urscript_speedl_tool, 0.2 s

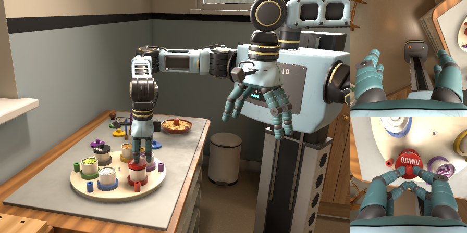R -91 444 879, -1 100 0, -3 0 100, 9, tips 19 -11 130, 19 14 130, -19 5 130, -19 -5 130. L 176 227 626, 0 100 0, -67 0 74, 112, tips 19 66 131, 19 -66 131, -19 -66 131, -19 66 131. Base. Camera 561, 1 33 94, 100 -2 0

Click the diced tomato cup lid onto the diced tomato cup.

speedl(in_tool([-0.003, 0.003, 0.033, 0.00, 0.02, 0.00]), a=5) # right
rq_move(254) # right
set_thumb([0.000, 0.000, 0.000]) # right
set_index([0.000, 0.000, 0.000]) # right
set_middle([0.000, 0.000, 0.000]) # right
set_ring([0.000, 0.000, 0.000]) # right
speedl(in_tool([0.000, 0.000, 0.000, 0.00, 0.00, 0.00]), a=5) # left
rq_move(0) # left
set_thumb([0.000, 0.000, 0.000]) # left
set_index([0.000, 0.000, 0.000]) # left
set_middle([0.000, 0.000, 0.000]) # left
set_ring([0.000, 0.000, 0.000]) # left
set_base([0.000, 0.000, 0.00])
